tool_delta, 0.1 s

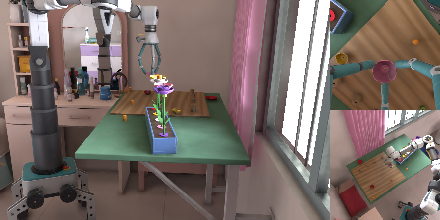R -70 274 1613, 1 100 -1, -24 1 97, 44, tips 0 -29 199, 24 14 200, -25 14 199. Base. Camera 1253, 0 28 96, 100 -2 0

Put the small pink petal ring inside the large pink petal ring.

R504420465500500498485t500502499i498499500m502499500 B500500500
